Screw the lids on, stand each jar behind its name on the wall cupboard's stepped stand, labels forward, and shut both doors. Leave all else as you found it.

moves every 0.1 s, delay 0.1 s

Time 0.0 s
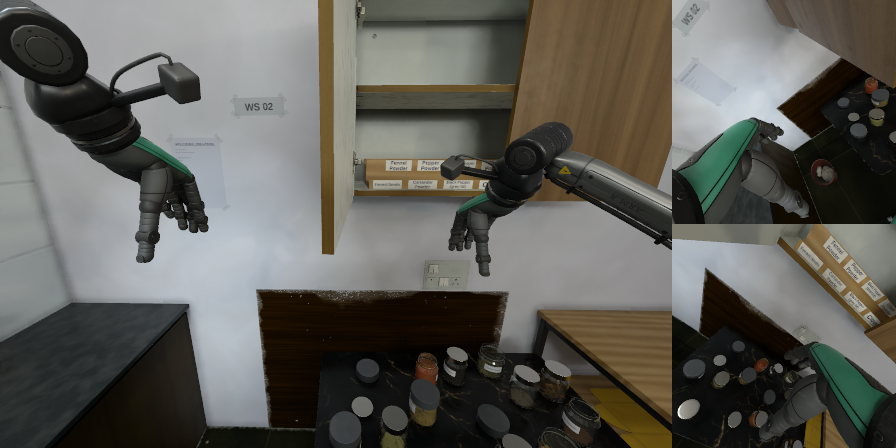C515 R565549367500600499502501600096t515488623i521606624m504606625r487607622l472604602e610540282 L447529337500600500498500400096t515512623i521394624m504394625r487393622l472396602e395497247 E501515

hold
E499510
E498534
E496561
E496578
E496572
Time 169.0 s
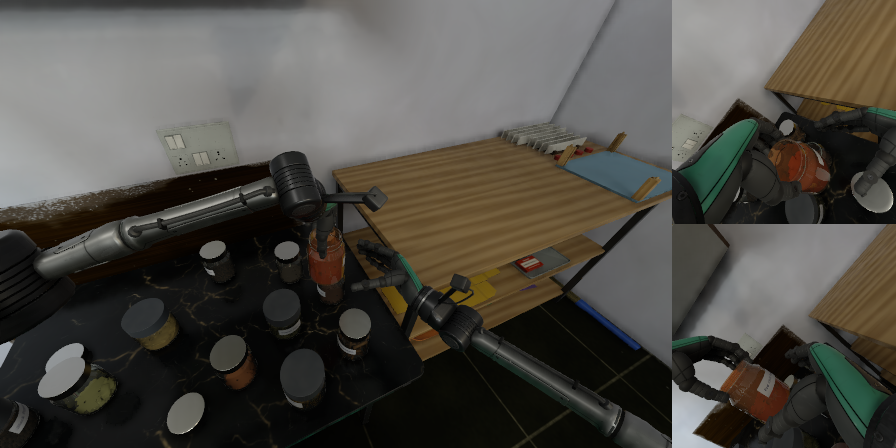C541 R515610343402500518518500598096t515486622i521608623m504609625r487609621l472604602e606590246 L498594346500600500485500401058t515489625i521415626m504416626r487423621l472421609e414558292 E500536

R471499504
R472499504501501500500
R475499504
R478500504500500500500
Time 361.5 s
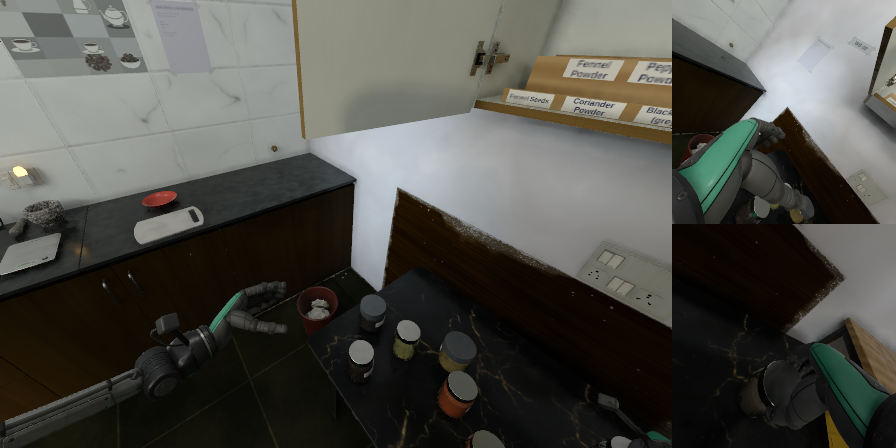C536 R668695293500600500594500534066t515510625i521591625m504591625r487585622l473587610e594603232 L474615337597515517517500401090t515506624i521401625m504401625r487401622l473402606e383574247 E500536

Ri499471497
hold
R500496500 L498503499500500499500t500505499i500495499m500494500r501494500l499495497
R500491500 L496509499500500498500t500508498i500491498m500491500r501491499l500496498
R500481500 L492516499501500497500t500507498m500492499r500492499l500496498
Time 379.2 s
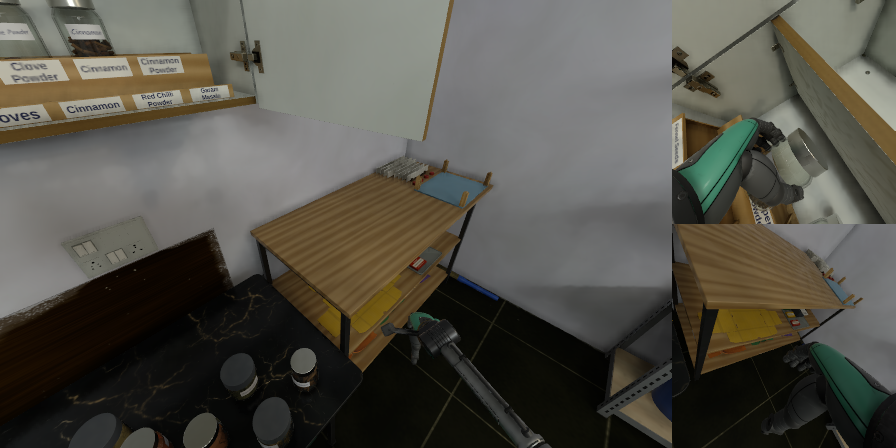C536 R556676352500600500519500598090t515495624i521600625m504600626r487600622l472600605e580608249 L320487336459485590591501541072t515495625i520408625m504408625r487410622l473412609e396569278 E500536

hold
hold
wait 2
L502498500
hold
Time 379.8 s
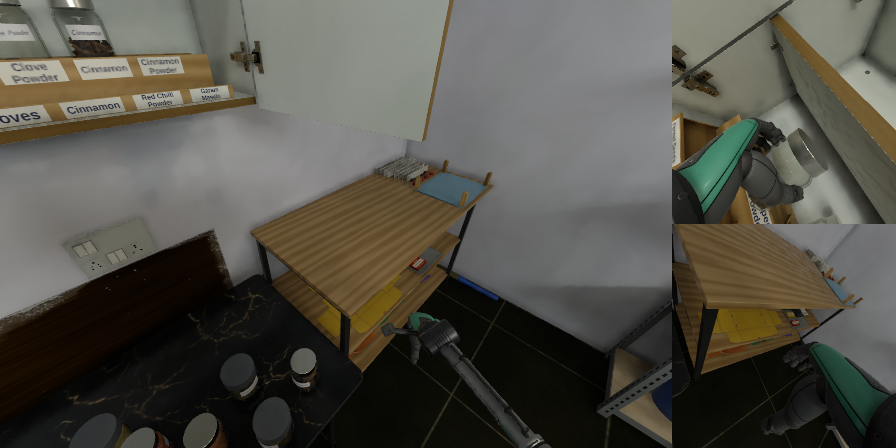C536 R556676352500600500519500598090t515495624i521600625m504600626r487600622l472600605e580608250 L320487337459484590591501541072t515495625i520408625m504408625r487410622l473412609e396569277 E500536

hold
hold
L498500505501501501500
L495500511502502502500
L491501520503503503500
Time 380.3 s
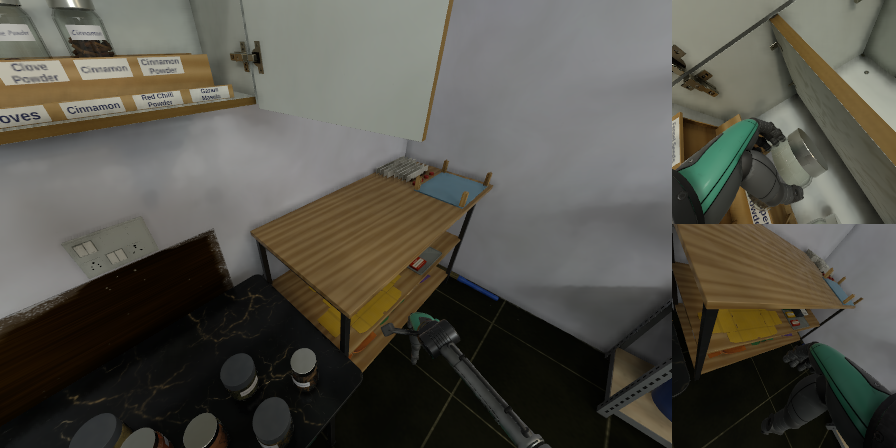C536 R556676352500600500519500598090t515495624i521600625m504600626r487600622l472600605e580608250 L320487337460484590591501541072t515495625i520408625m504408625r487410622l473412609e396569278 E500536

L488501526503503503500
L487501532
L487500533
L488500533e501479511
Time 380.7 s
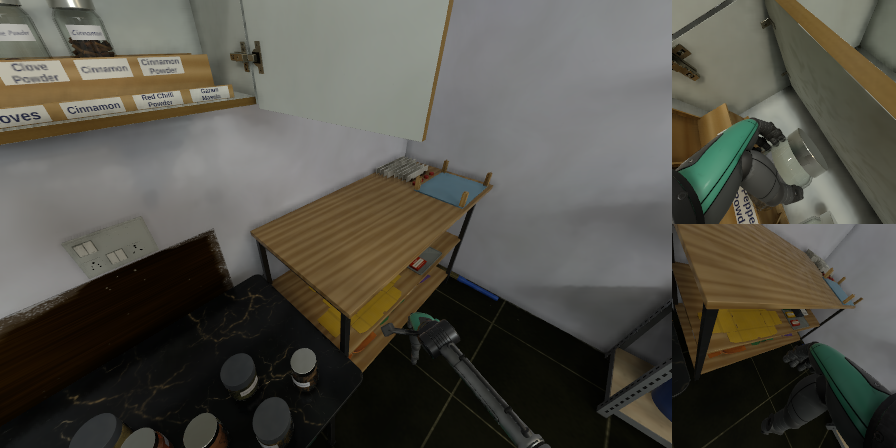C536 R556676352500600500519500598090t515495624i521600625m504600626r487600622l472600605e580608250 L316487348464480591593503537072t515495625i520408625m504408625r487410622l473412609e397565280 E500536

L488500531499500499500
L489503525495500498500
L492506519492500497500t503456491i501526498m499513499
L495508512489499496500
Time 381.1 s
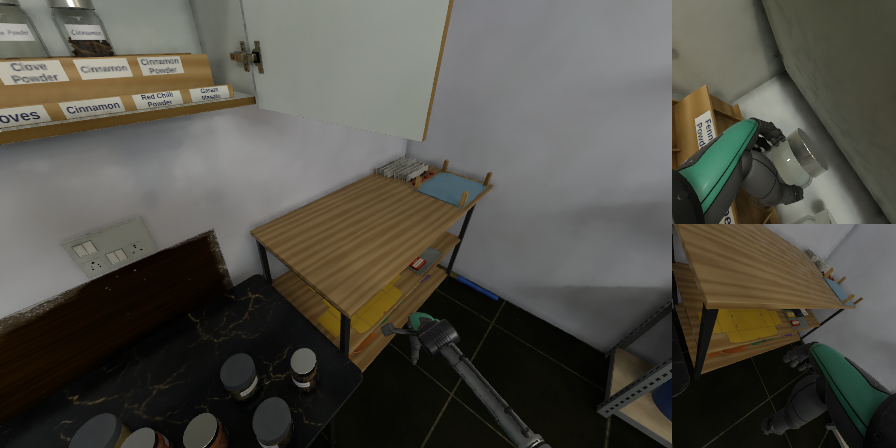C536 R556676352500600500519500598090t515495624i521600625m504600626r487600622l472600605e580608249 L311488361464483592593503537072t515495625i520408625m504408625r487410622l473412609e397556284 E500536

L497508508488500495500
L499507505490500496500
L499505503494500497500
L500502501497500499500
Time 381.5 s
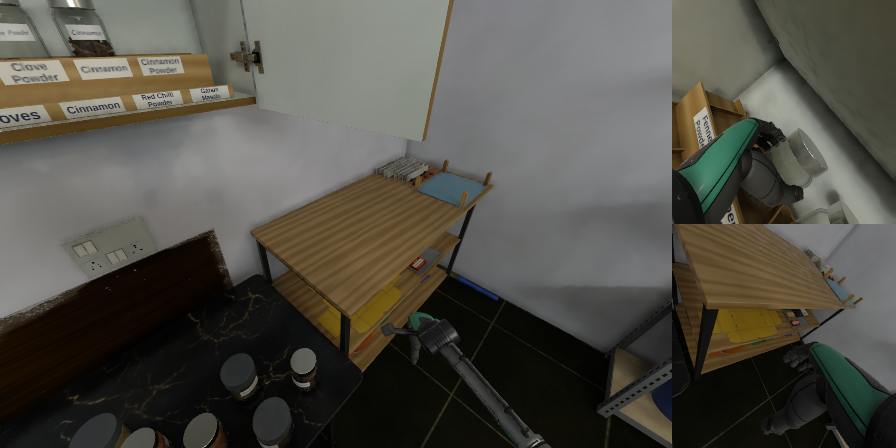C536 R556676352500600500519500598090t515495624i521600625m504600626r487600622l472600605e580608250 L309493365463499593593503537072t515496625i521408625m503409625r487410622l473412609e396550286 E500536

hold
hold
hold
hold
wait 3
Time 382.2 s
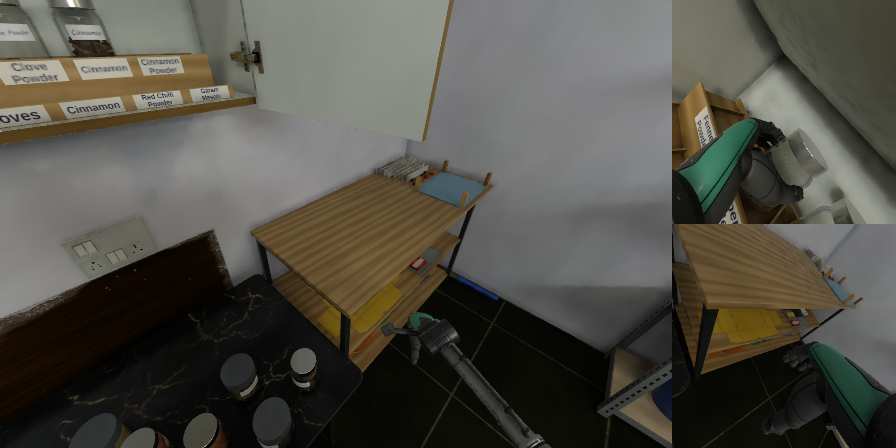C536 R556676352500600500519500598090t515495624i521600625m504600626r487600622l472600605e580608250 L309494366463502593593503537072t515496625i521408625m503409625r487410622l473412609e396550286 E500536

Lt504455492i500526499r500507500
L501501499
L501503499
L501504499
L500503500499500499500
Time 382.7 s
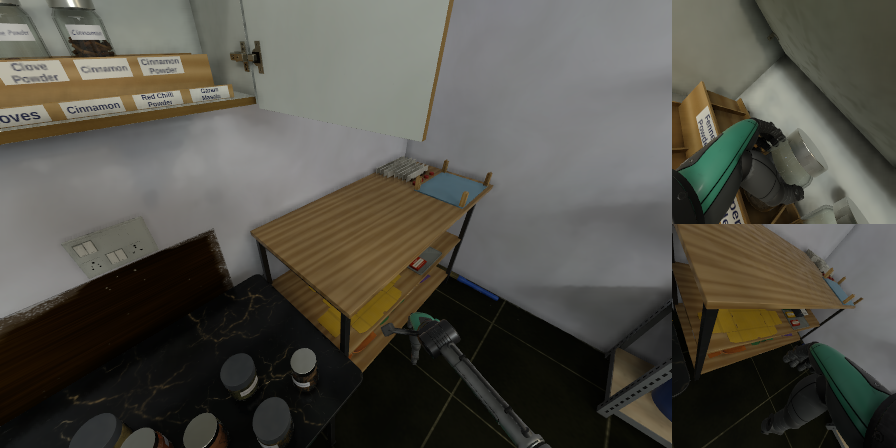C536 R556676352500600500519500598090t515495624i521600625m504600626r487600622l472600605e580608250 L309495366463502593593503537072t515496625i520408625m503409625r487410622l473412609e396550285 E500536

L500504500
L501499500500500500500
hold
hold
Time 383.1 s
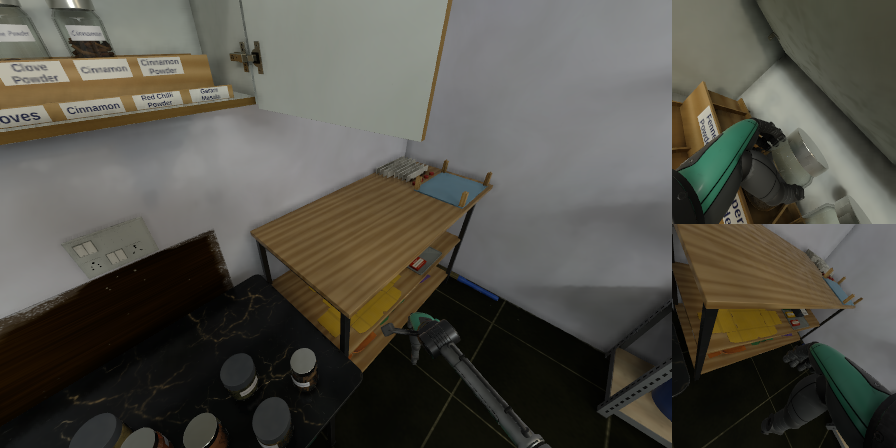C536 R556676352500600500519500598090t515495624i521600625m504600626r487600622l472600605e580608250 L309495366463502593593503537072t516496625i521408625m503409625r487410622l473412609e396551286 E500536

hold
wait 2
Rt500495500i500504500m500504500r500505500l500503498 Lt501472497i500516500m501507500r500504500l500499500
Lt500495500i500503500m500501500r500501500l500499500
Rl500503498 Lt500501500i500499500m500499500r500499500
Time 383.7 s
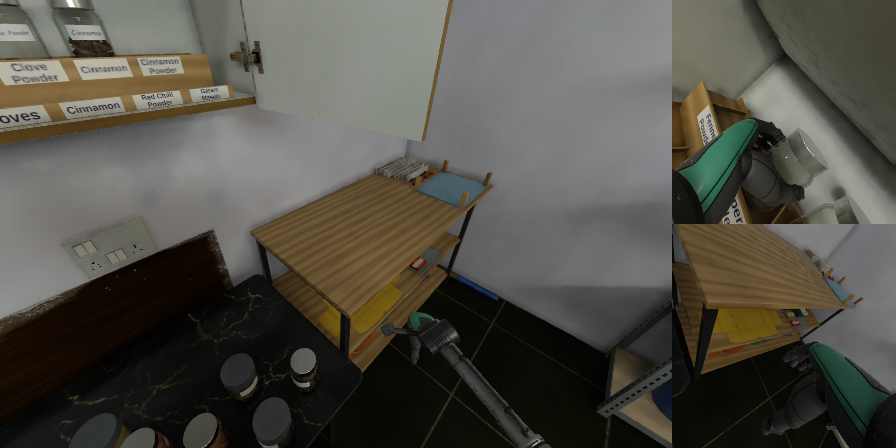C536 R556676352500600500519500598094t515493624i521601625m504601626r487601622l472600605e580608250 L309495366463502593593503537072t516496625i521408625m503409625r487410622l473411609e396551286 E500536

Rl500501500 Lt500501500i500498500m500498500r500498500l500499500
Ri500501500l500501500 L500499499t501500500i500498500m500498500r500497500l500498499
L500499498t501501500i500497500m500497500r500497500l500497499
L502499495t501507500i500493500m500493500r500492500l500491497
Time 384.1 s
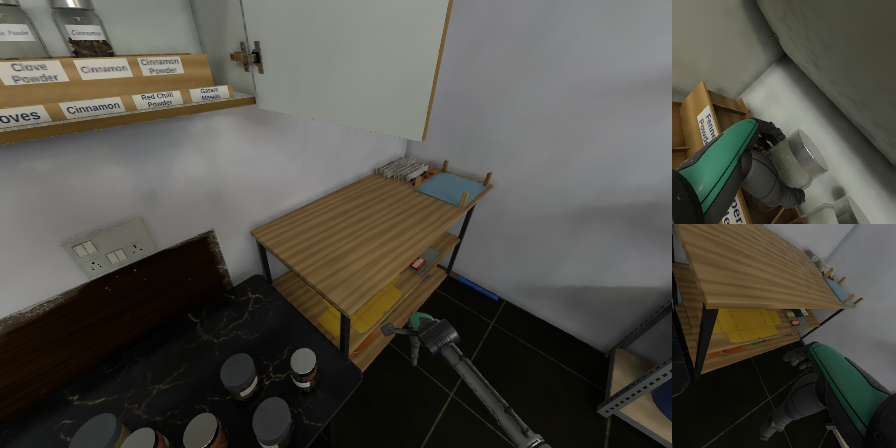C536 R556676352500600500519500598096t515490623i521603625m504604626r487605622l472603603e580608250 L309495366463502593593503537077t515499624i520406625m504407625r487408622l473411609e396551286 E500536

L504499490t500510500r501492500l499491496
L507499483t499506500i500498500
L510498475t499501500
L517498467
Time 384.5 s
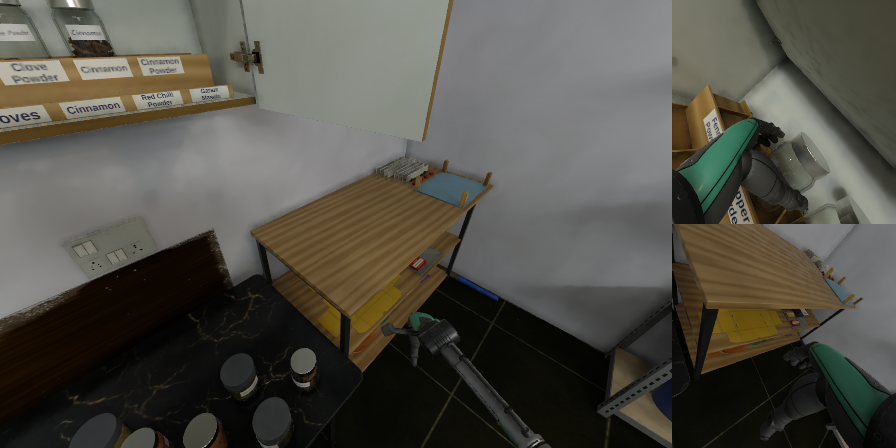C536 R556676352500600500519500598096t515490623i521604625m504604626r487605622l472603603e580608250 L311494361463502593593503537093t516508624i521399625m504400625r487400622l473404606e396554284 E500536

L522498461
L529500458l499496498
L533501456e502528486
L537502455
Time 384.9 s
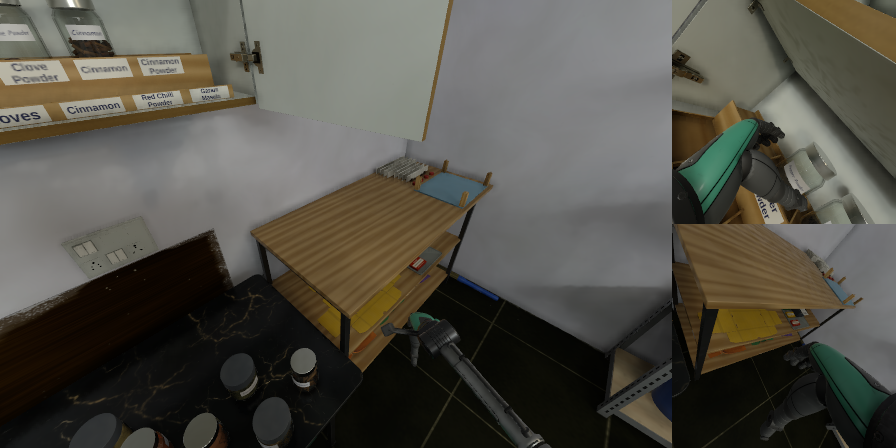C536 R556676352500600500519500598096t515490623i521604625m504604626r487605622l472603603e580608250 L319494346463502593593503537091t515507624i521400625m504400625r488399622l473403606e396565280 E500536

L540504456
L542510462500501501500
L543517472
L544527486501502502500e524538488
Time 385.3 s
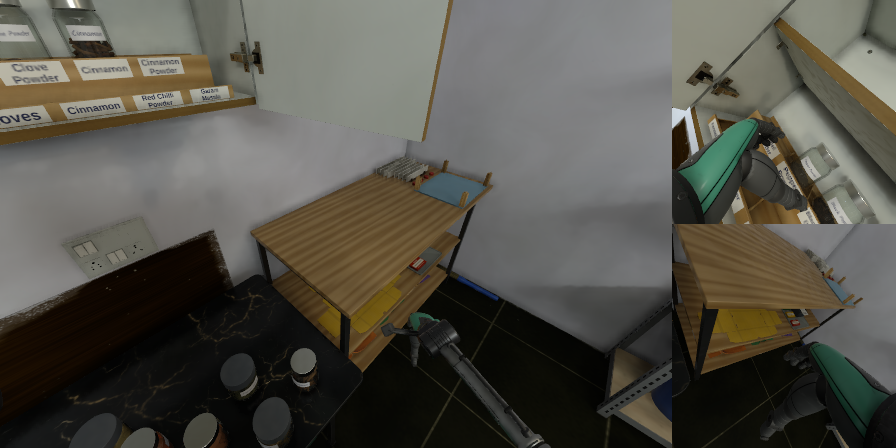C536 R556676352500600500519500598096t515490623i521604625m504604626r487605622l472603603e580608250 L335496328463501593593503537091t515507624i521400625m504400625r488399622l472402606e400577275 E500536

L544536498502503504500e532544483
L542544510503505504500e540547477
L540548517503507504500e545545471
L537551522503509505500e546540464
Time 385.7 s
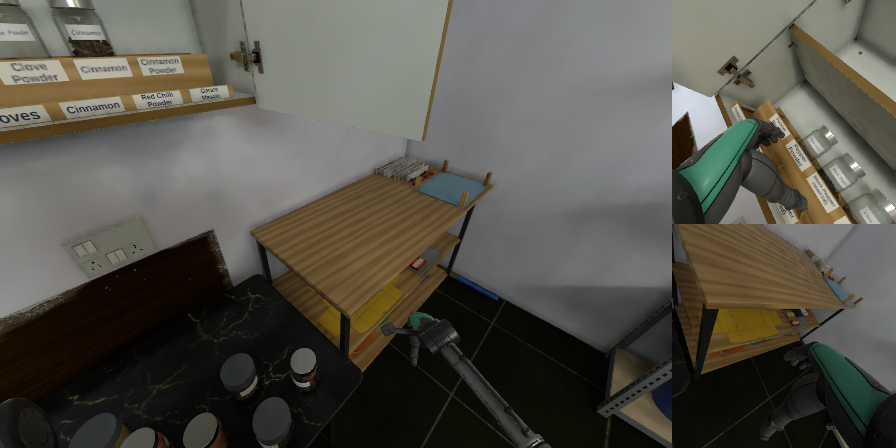C536 R556676352500600500519500598096t515490623i521604625m504604626r487605622l472603603e580608250 L353510325467497594594506533091t515507624i521400625m504400625r488399622l472402606e412594269 E500536

L533553523503510505500e535534454
L530554525503513505500e522525447
L527554527502515504500e508516443
L523555528501517504500e502508450
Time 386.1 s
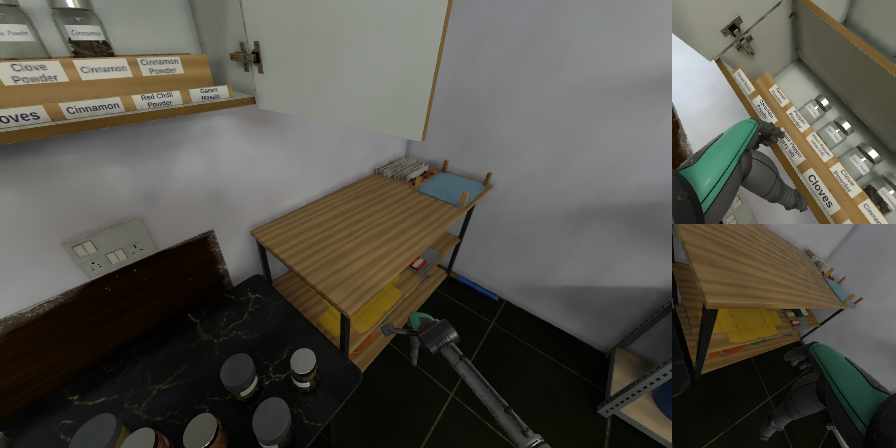C536 R556676352500600500519500598096t515490623i521604625m504604626r487605622l472603603e580608250 L368531335481491598597512520091t515507624i521400625m504400625r488399622l472402606e427608251 E500536

L520555529501518504500e499503459
L517556531500519503500e494500470
L516555532499521502500
L514555532497522502500
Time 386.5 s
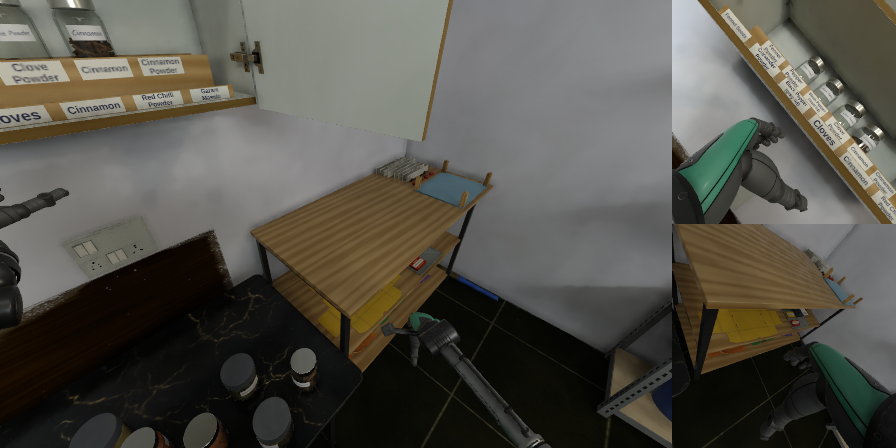C536 R556676352500600500519500598096t515490623i521604625m504604626r487605622l472603603e580608250 L378554347506489599598517496091t515507624i521400625m504400625r488399622l472402606e427610234 E500536

L513555531496523501500
L513555531493524500500
L513554531491525500500
L513553529489525500500
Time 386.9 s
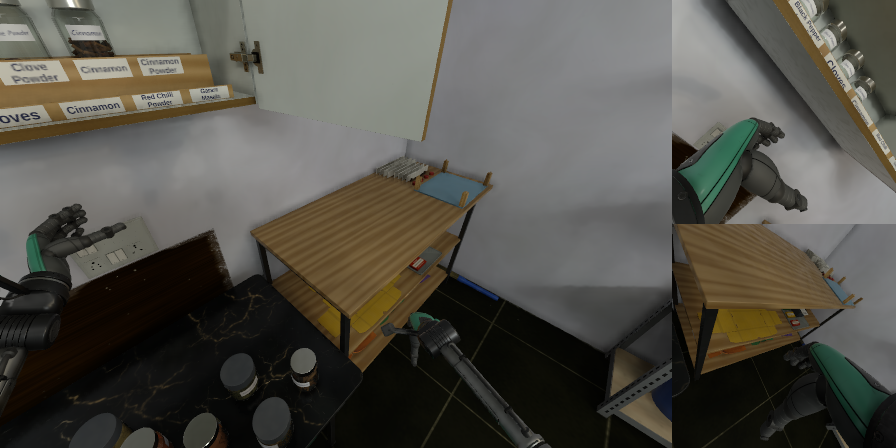C536 R556676352500600500519500598096t515490623i521604625m504604626r487605622l472603603e580608250 L386577360538494592592517463091t515507624i521400625m504400625r488399622l472402606e410603227 E500536

L513551527487524500500
L511544521486521500500
L508535516487517500500
L505524510490512501500
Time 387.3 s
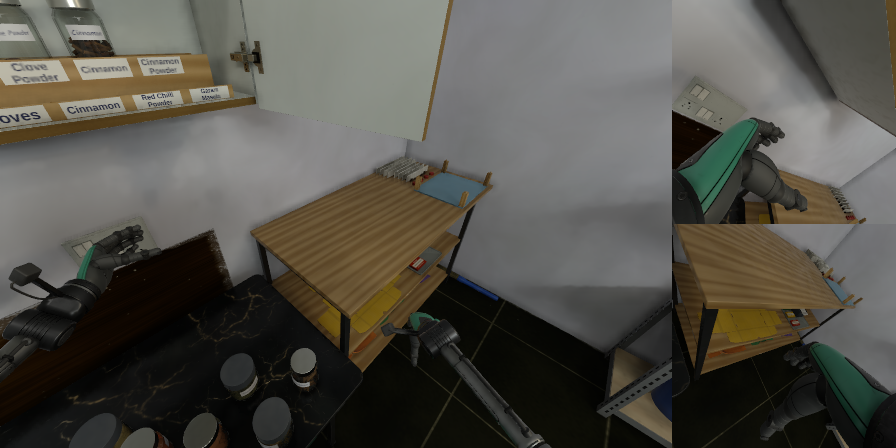C536 R556676352500600500519500598096t515490623i521604625m504604626r487605622l472603603e580608250 L393599369567507574574507433091t515507624i521400625m504400625r488399622l472402606e387582236 E500536

L501514505493508501500
L500506502
L499501501498501501500
L500499500
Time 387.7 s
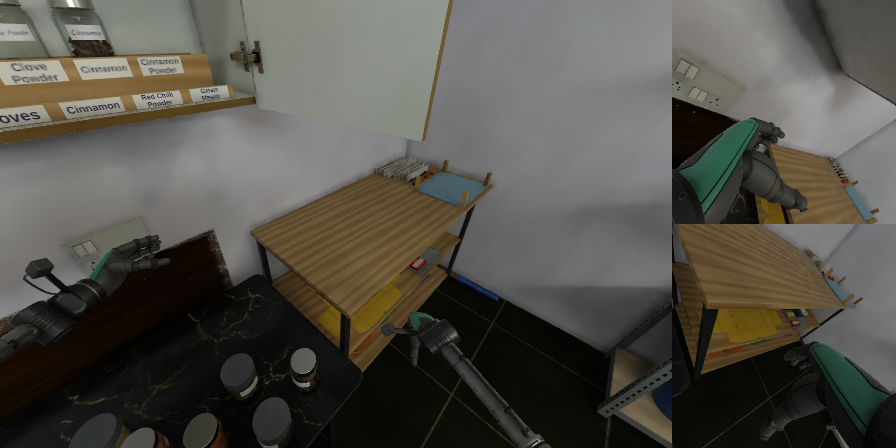C536 R556676352500600500519500598096t515490623i521604625m504604626r487605622l472603603e580608250 L395607371576514564564500423091t515507624i521400625m504400625r488399622l472402606e383573244 E500536

hold
hold
B500501503
B500502510
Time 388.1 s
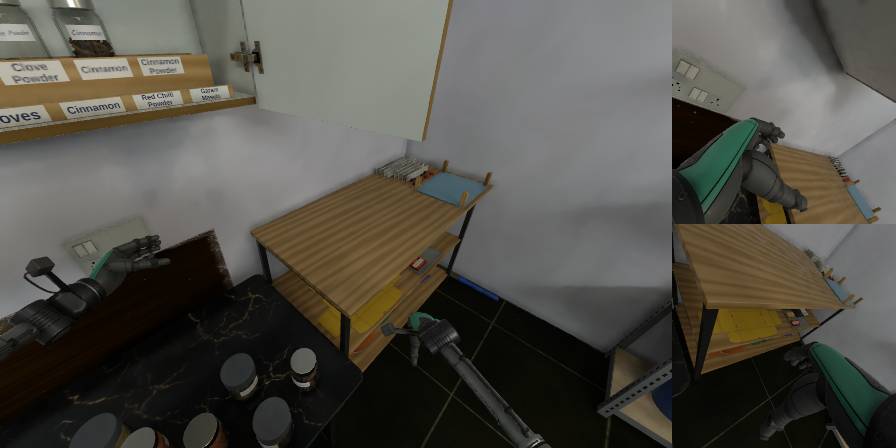C536 R556676352500600500519500598096t515490623i521604625m504604626r487605622l472603603e580608250 L395607372576515563564499423091t515507624i521400625m504400625r488399622l472402606e382573244 E500536

B500504518
B500505525
B499507532
L499500500 B499508539
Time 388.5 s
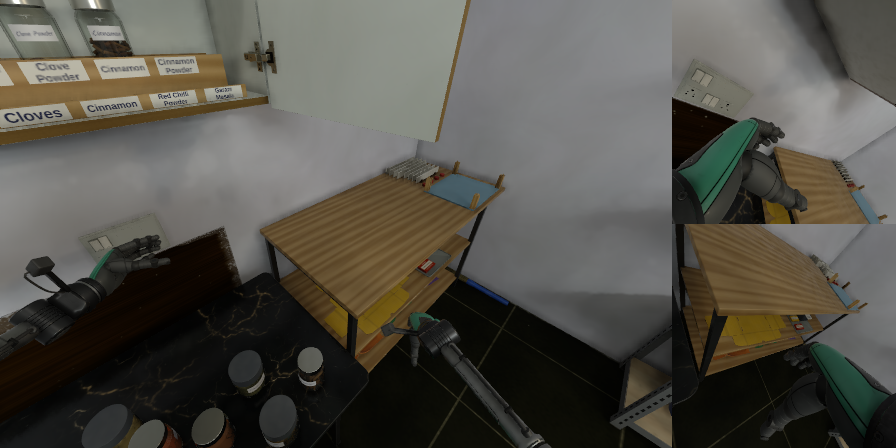C536 R556676352500600500519500598096t515490623i521604625m504604626r487605622l472603603e580608250 L395607372576515563564500423091t515507624i521400625m504400625r488399622l472402606e382573244 E500536

B499509546
B499511552
B499512558
B499513563
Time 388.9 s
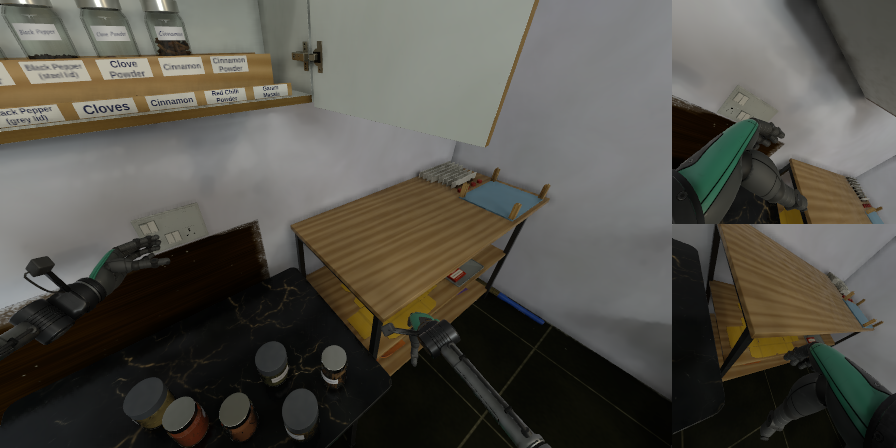C536 R556676352500600500519500598096t515490623i521604625m504604626r487605622l472603603e580608250 L395607372576515563564500423091t515507624i521400625m504400625r488399622l472402606e382573244 E500536

B499514569
B499516573
B498516577
B498517581
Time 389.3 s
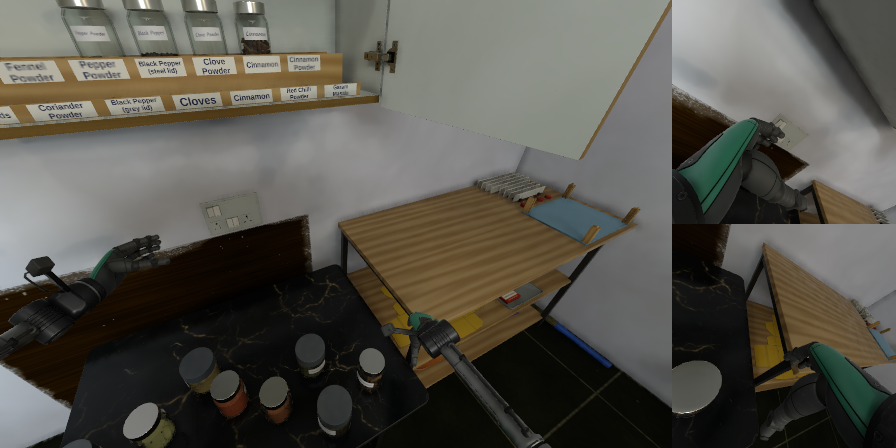C536 R556676352500600500519500598096t515490623i521604625m504604626r487605622l472603603e580608250 L395607372576515563564500423091t515507624i521400625m504400625r488399622l472402606e382573244 E500536

B498517584
B498518586
B497518587
B498518588
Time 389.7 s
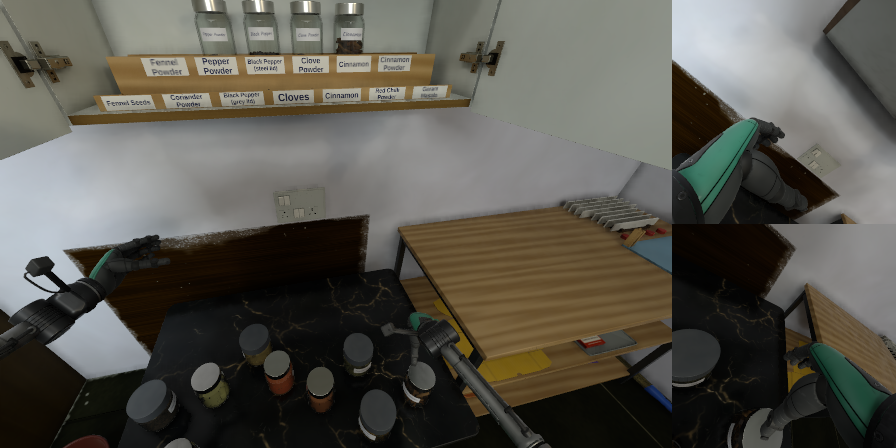C536 R556676352500600500519500598096t515490623i521604625m504604626r487605622l472603603e580608250 L395607372576515563564500423091t515507624i521400625m504400625r488399622l472402606e382573244 E500536

B498518588
B498518588
B498518588
B498518586
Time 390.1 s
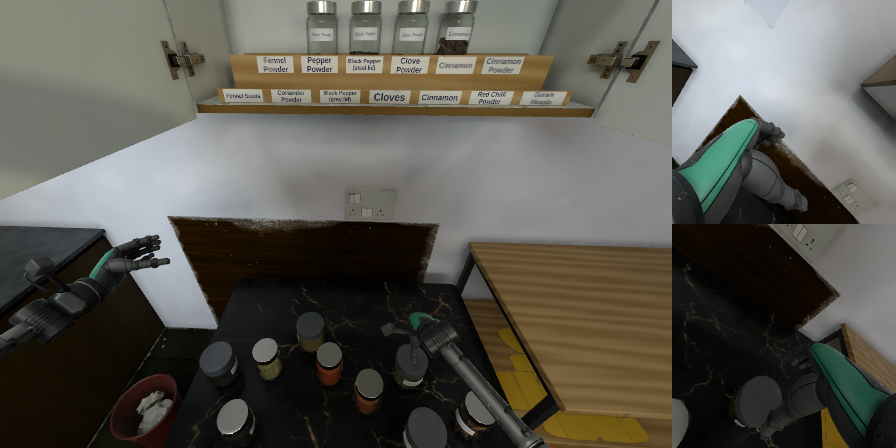C536 R556676352500600500519500598096t515490623i521604625m504604626r487605622l472603603e580608249 L395607372576515563564500423091t515507624i521400625m504400625r488399622l472402606e382573244 E500536

B498518584
B498517581
B498516577
B498515573
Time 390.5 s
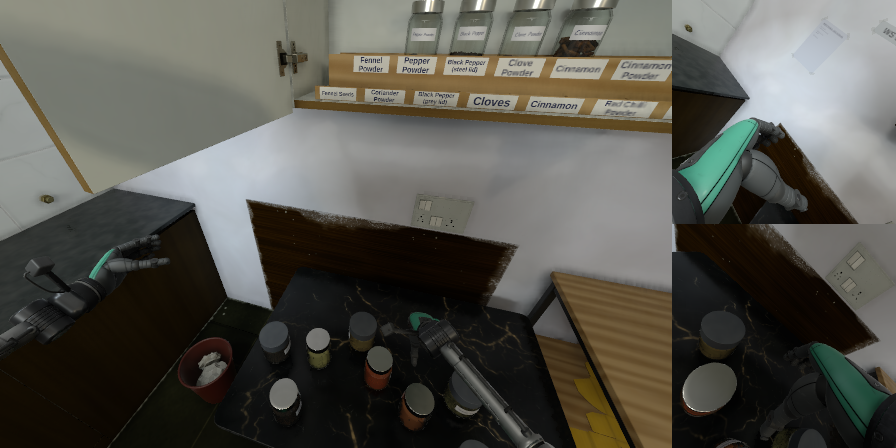C536 R556676352500600500519500598096t515490623i521604625m504604626r487605622l472603603e580608250 L395607372576515563564500423091t515507624i521400625m504400625r488399622l472402606e382573244 E500536

B499514569
B499513564
B499512558
B499511552
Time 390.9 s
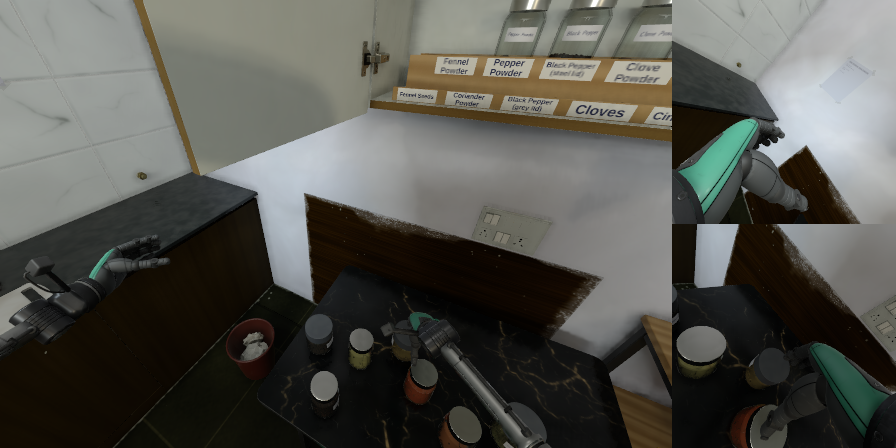C536 R556676352500600500519500598096t515490623i521604625m504604626r487605622l472603603e580608250 L395607372576515563564500423091t515507624i521400625m504400625r488399622l472402606e382573244 E500535

B499510546
B499508539
B500507532
B500505525
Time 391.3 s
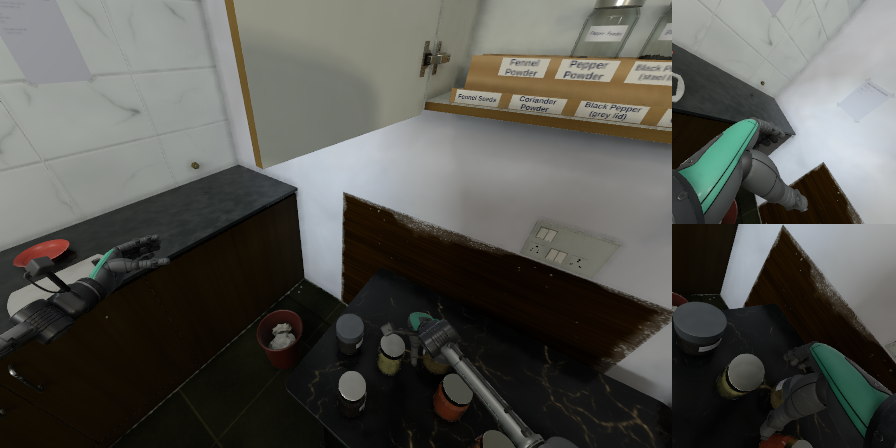C536 R556676352500600500519500598096t515490623i521604625m504604626r487605622l472603603e580608250 L395607372576515563564500423091t515507624i521400625m504400625r488399622l472402606e383573244 E500536

B500504518
B500502511
hold
hold
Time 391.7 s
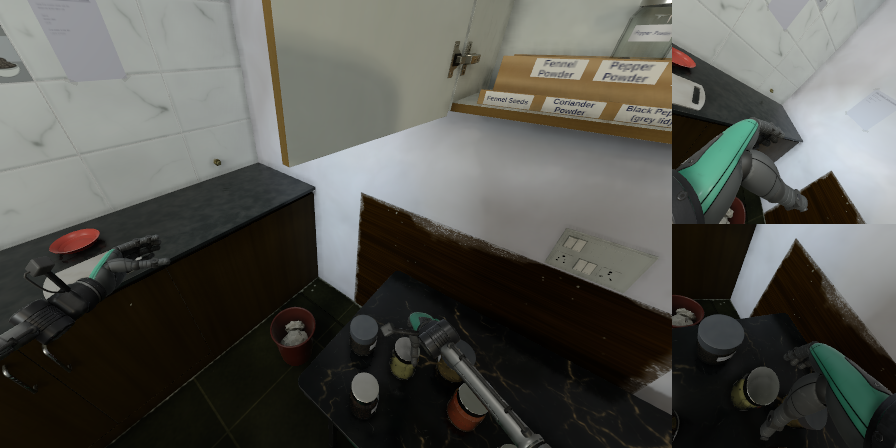C536 R556676352500600500519500598096t515490623i521604625m504604626r487605622l472603603e580608250 L395607372576515563564500423091t515507624i521400625m504400625r488399622l472402606e382573244 E500536

hold
hold
hold
R500502502
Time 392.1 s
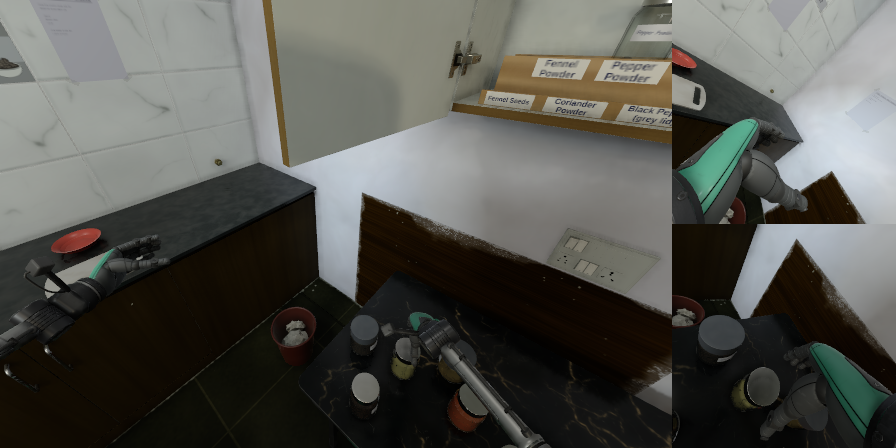C536 R556676352500600500519500598096t515490623i521604625m504604626r487605622l472603603e580608250 L395607372576515563564500423091t515507624i521400625m504400625r488399622l472402606e382573244 E500536

R500504504
R501506507
R501507508500501500500
R501506508
